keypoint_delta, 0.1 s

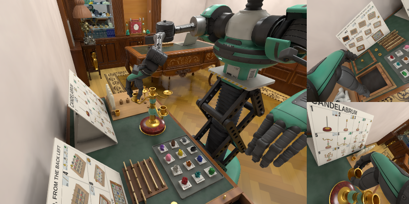R -82 356 622, 0 100 0, -82 0 57, 27, tips 18 27 124, 24 67 125, 6 69 125, -10 43 55, -22 42 51. L 263 264 242, 0 100 -1, 91 0 40, 96, tips 15 12 123, 21 -106 124, 4 -106 125, -13 -107 122, -28 -104 102. Base. Camera 579, 0 53 85, 100 0 0

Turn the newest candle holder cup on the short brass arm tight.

R499499502505500521498501476t499502500i500500500m500499500r500499500l500500500 L500500500500500500500500500 B500500500
